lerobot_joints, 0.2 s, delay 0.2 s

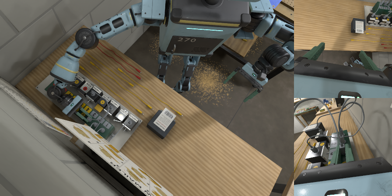R joints 73 69 -91 44 -1 74 -113, 494 -548 105, 55 76 -35, 81 -59 0, 15. L joints 111 60 -75 135 -90 72 -147, 384 154 329, 41 -42 -81, -72 -70 -1, 110. Torso joints 499. Base. Camera 725 -305 1140, -33 6 -94, -3 100 7
{"right_j1.pos": 73.0, "right_j2.pos": 68.9, "right_j3.pos": -91.3, "right_j4.pos": 44.4, "right_j5.pos": -0.9, "right_j6.pos": 74.0, "right_j7.pos": -113.4, "right_grip.pos": 13, "left_j1.pos": 111.1, "left_j2.pos": 59.8, "left_j3.pos": -74.9, "left_j4.pos": 134.9, "left_j5.pos": -89.5, "left_j6.pos": 72.3, "left_j7.pos": -147.0, "left_grip.pos": 100, "t1.pos": 499.4, "forward.pos": 0.0, "left.pos": 0.0, "turn_left.pos": 0.0}

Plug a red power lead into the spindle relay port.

{"right_j1.pos": 73.5, "right_j2.pos": 69.3, "right_j3.pos": -91.5, "right_j4.pos": 45.2, "right_j5.pos": -1.8, "right_j6.pos": 73.4, "right_j7.pos": -112.7, "right_grip.pos": 25, "left_j1.pos": 111.2, "left_j2.pos": 59.7, "left_j3.pos": -74.8, "left_j4.pos": 134.8, "left_j5.pos": -89.5, "left_j6.pos": 72.3, "left_j7.pos": -147.0, "left_grip.pos": 100, "t1.pos": 499.6, "forward.pos": 0.1, "left.pos": 0.0, "turn_left.pos": 0.0}
